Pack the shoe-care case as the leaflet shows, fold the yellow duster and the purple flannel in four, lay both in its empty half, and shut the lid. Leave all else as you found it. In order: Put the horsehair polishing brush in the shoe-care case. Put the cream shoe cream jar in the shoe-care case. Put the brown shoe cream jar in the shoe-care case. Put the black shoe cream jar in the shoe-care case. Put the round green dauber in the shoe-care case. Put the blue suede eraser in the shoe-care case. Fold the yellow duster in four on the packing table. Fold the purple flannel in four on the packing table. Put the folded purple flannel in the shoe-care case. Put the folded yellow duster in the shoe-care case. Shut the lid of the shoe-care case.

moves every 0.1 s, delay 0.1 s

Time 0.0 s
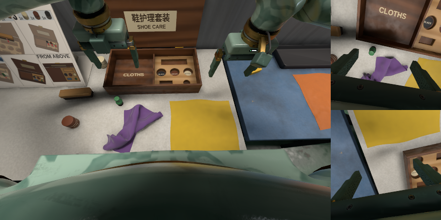C566 R555582320500600501400500498110e620534288 L464577322500600499600500502110e396531297 E499567

hold
R500496499e500494499 L500496499e499487498
R500488499e500482497 L500488499e499466495
R500479499501500500500e499471495 L500479499501500500500e501452491
R500475498e498466494 L500474498e502450490
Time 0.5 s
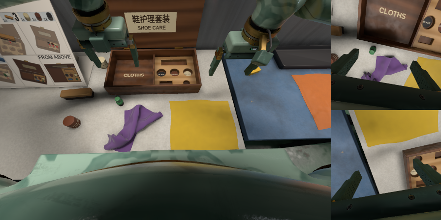C566 R555581321500600501400500498110e619531289 L464576324500600500600500502110e396523297 E499567

R500474499e498466494 L500473499e504453490
R500478500e498469495 L500478500e504459491
R500485500e498475496 L500485501e505468493
R500494500e498486498 Le503480496
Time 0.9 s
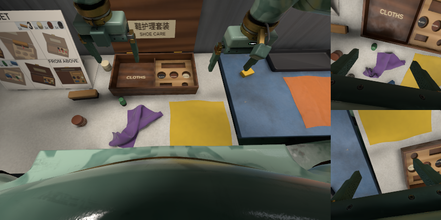C566 R554581325500600501400500498110e618527291 L464576328500600500600500502110e398515297 E499567

R500499500e498495500
R500501500499500500500
hold
hold
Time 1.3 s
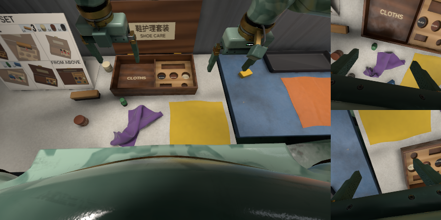C566 R554583325500600500400500498110e618527291 L464577328500600500600500502110e398514297 E499567

E502499
E519491
L500500500499500500500 E548476
E582460
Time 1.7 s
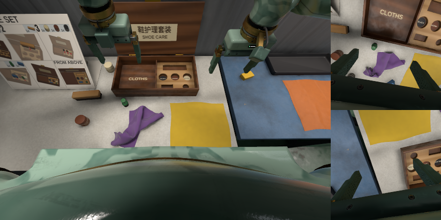C565 R560583321500600500400500505110e621527283 L470578330500600500600500495110e403515303 E502565

L500500499500500500500 E605448
L500499499 E609447
E592455
E560471
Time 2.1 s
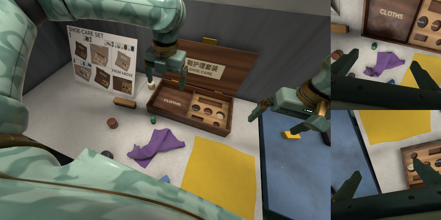C552 R590586285500600500411500546110e630531225 L512581331500600500589500454110e440518335 E527553

hold
hold
hold
hold
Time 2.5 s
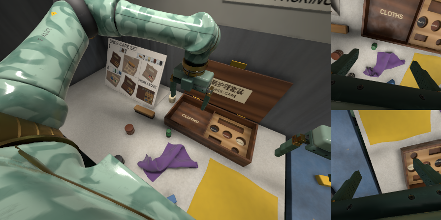C549 R595587275500600500417500555110e628531210 L522582328500600500583500445110e451519340 E533550

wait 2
E497500
E481501
E452502
E418503
E389505
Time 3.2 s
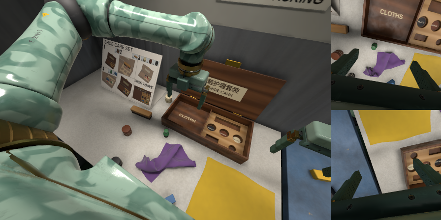C550 R590587285500600500411500546110e630531224 L512582330500600500589500454110e440519334 E527550

E374506
E377506
E397504
E432503
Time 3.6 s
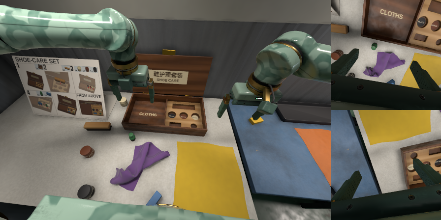C551 R554587321500600500400500497110e618531287 L463581323500600500600500502110e398518292 E498552

hold
hold
hold
hold
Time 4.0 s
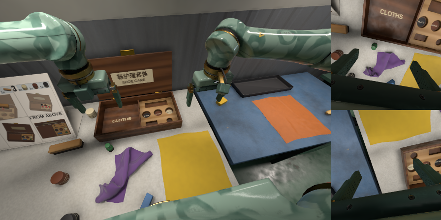C551 R537587329500600500402500480110e606531307 L448581315500600500598500520110e389518273 E488552

hold
hold
L497504494
L492509489
L487515483
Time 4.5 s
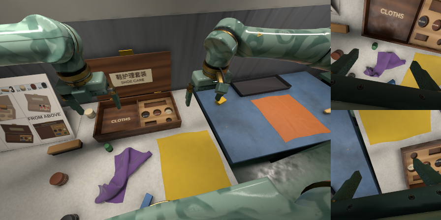C552 R537587329500600500402500480110e606531307 L446583313500600500598500520110e387519271 E488552

L484519478
L482521476
L483520478
L487515482
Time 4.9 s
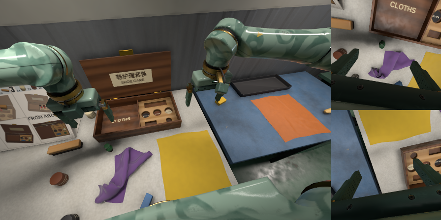C552 R537587329500600500402500480110e606531307 L439591304500600500598500520110e380525264 E488552

L491510488
L496505494
hold
hold
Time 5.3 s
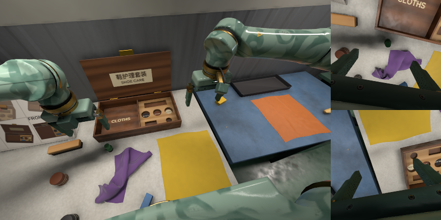C552 R537587329500600500402500480110e606531307 L437594301500600500598500520110e377527261 E488552

L500499499
B500500501
B500501507
B499502518
B499504531
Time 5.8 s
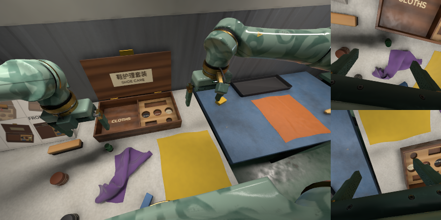C552 R537587329500600500402500480110e605531308 L437594301500600500598500520110e376526260 E488552

B499506544
B498507556
B498507565
B497508572
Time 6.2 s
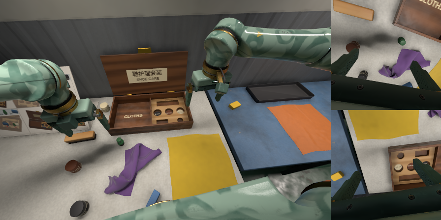C552 R537587329500600500402500480110e603531309 L437594301500600499598500520110e376526257 E488552

B497509576
B497510578
B498510578
B497509575
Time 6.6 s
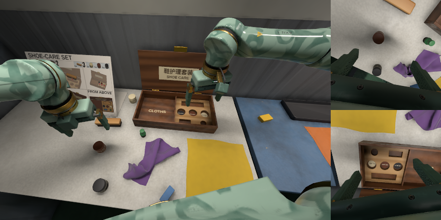C552 R537587329500600500402500480110e603531310 L437594301500600500598500520110e376527257 E488552

B497508570
B498508562
B499507552
B499505541
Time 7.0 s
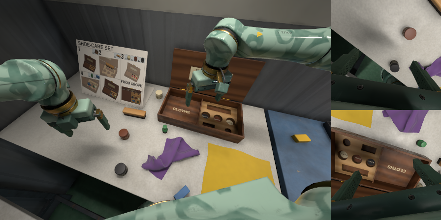C551 R537586329500600500402500480110e604531309 L437594301500600500598500520110e376527259 E488552

B499503528
B499502514
hold
hold
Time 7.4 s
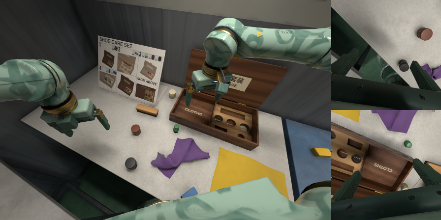C551 R537586329500600500402500480110e606531307 L437594301500600500598500520110e377527261 E488552

hold
hold
hold
R496501501500504500460 L497500497500504500500
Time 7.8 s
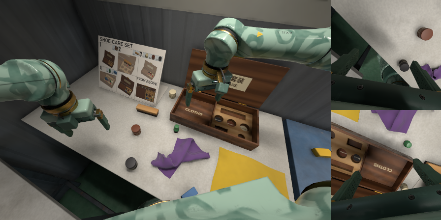C552 R537587329500600500402500480110e606531307 L437594301500600500598500520110e377527261 E488552

R492503503500508500460 L494501495500508500500
R487506505500513500472 L489503491500513500500
R484507507500517500500 L486503489500517500500
R481508507500519500500 L485503488500518500500
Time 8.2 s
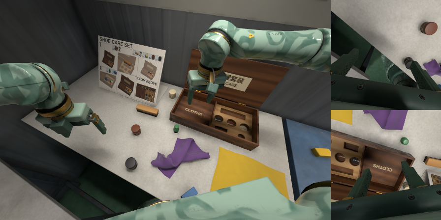C552 R532589331500600500400500497064e601533310 L433595298500600500600500503110e374529256 E488552

R481508508501520500500 L485503488500519500500
R481508508501520500500 L484504488500519500500
R481508507500519500500 L484504488500519501500
R481508507500519500500 L484504487500519501500
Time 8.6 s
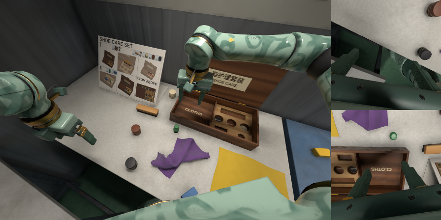C552 R524592335501600500403501526064e593536315 L426597293500600500597500475110e370532248 E488552

R481509508500519500500 L484503487500519500500
R481508508501520500500 L484503488500519500500
R481508508501520500500 L484504488500519501500
R481508507501519501500 L485504487500519501500
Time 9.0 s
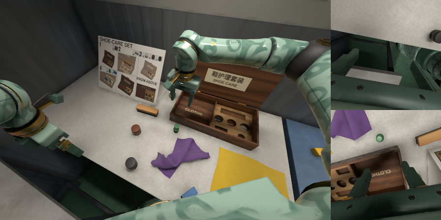C552 R516596338501600500415501553064e585539318 L419598288500600500586500449110e367535239 E488552

R482509507500519501500 L485503487500519500500
R482508508500519500500 L485503487500519500500
R481508508501520500500 L484504488500519500500
R480508508501520500500 L484504488500519501500
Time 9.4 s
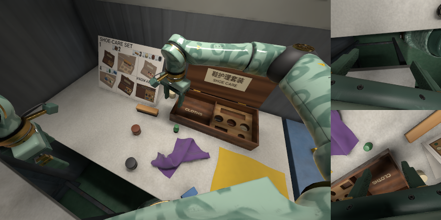C552 R508600342501600500434501575064e577543320 L413600283500600500568500427110e365537229 E488552

R481508508501519500500 L484504488499519501500
R481509507500519500500 L485503488499519500500
R481508508501519501500e480513501 L486503489500517500500
R481508508501520501500 L489502491500513500500
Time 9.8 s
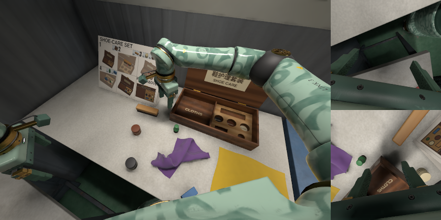C552 R500604345501600500457501590064e568547321 L407602278500600500546500411110e364538220 E488552

R482508508501520500500 L493501494500509500500
R482508508500519500500 L497500497500505500500
R481508508500519500500
R481508507501520500500 L500500499
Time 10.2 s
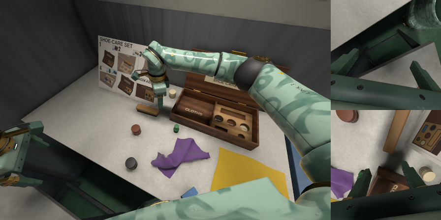C552 R492607349501600499485501599064e558551321 L405602277500600500538500407110e364538217 E488552

R481509507501520500500
R481509508501519500500
R481509508501519501500
R481512508501519501500
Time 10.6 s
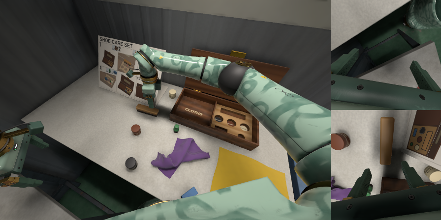C552 R484611352500600500514500599064e548553319 L405602277500600500538500408110e364538217 E488552

R483517507500517500500
R489521504500511500500
R494521502501505500500
R499513501501502500500
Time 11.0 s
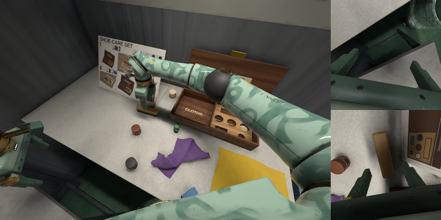C552 R479619354501600499531501595064e540558316 L405602277500600500538500408110e364538217 E488552

R500504500
hold
hold
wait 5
R499506499500501501500
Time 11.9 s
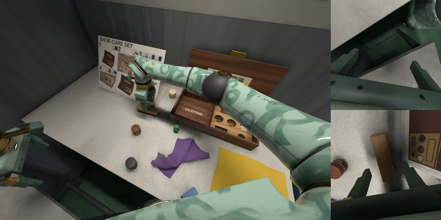C552 R479621354501600500531500595064e540558316 L405602277500600500538500408110e364538217 E488552

R497513498500502501500
R497519498
R498520499
R499519499
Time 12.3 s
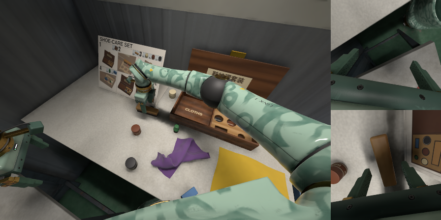C552 R478627354500600499533501594064e538562314 L405602277500600500538500408110e364538217 E488552

R500514499501501500500
hold
R500502500
L500499499
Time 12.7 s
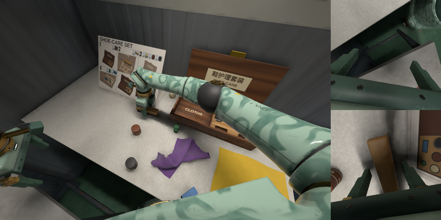C552 R478632354500600500534500594064e537564313 L405602277500600500538500408110e364538217 E488552

R500500500500500501460
R500499500500500501460
R501499500500500500460
R500499499500500500466
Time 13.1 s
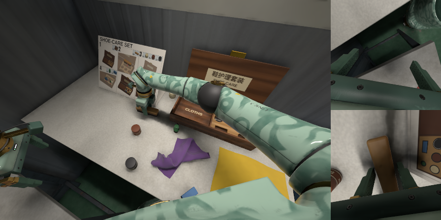C552 R478632354499600500534500594033e537564313 L404602277500600500538500408110e364538217 E488552

R500497499
R500488500
R501476500
R501461500
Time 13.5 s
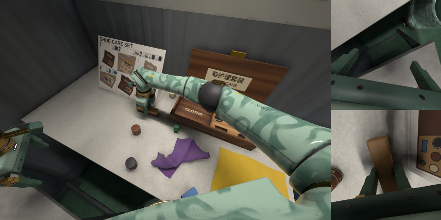C552 R478629354499600500534500594033e539562314 L404602277500600500538500408110e364538217 E488552

R505452499
R521458499
R539472497
R552486496499501499500
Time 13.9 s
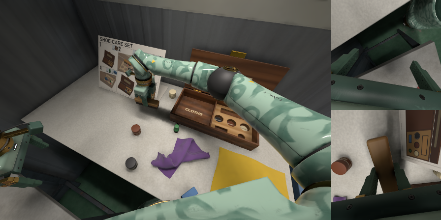C551 R484612354499600501534499594033e551554319 L405602277501600500538500408110e364538217 E488552

R557495496499502499500
R559500496
R559501496499501500500
R559500496499501500500
